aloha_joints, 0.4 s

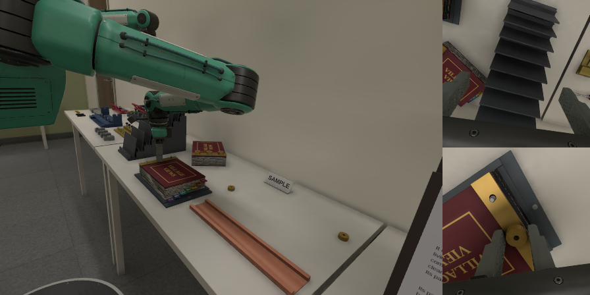R joints 76 25 -101 113 -109 80 -61, 444 -36 74, 1 0 -100, 45 89 1, 29. L joints 112 44 -99 108 106 -92 62, 543 198 363, 0 0 -100, 0 100 0, 110. Torso joints 690. Base. Camera 7 -773 395, 69 66 -31, 70 -71 6
[1.947, 0.776, -1.721, 1.879, 1.858, -1.600, 1.087, 1.00, 1.323, 0.435, -1.763, 1.980, -1.910, 1.391, -1.073, 0.26, 0.690, 0.000, 0.000, 0.000]

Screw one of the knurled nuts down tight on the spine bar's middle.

[1.947, 0.776, -1.721, 1.879, 1.858, -1.600, 1.087, 1.00, 1.402, 0.415, -1.850, 1.978, -1.867, 1.319, -1.899, 0.26, 0.690, 0.000, 0.000, 0.000]
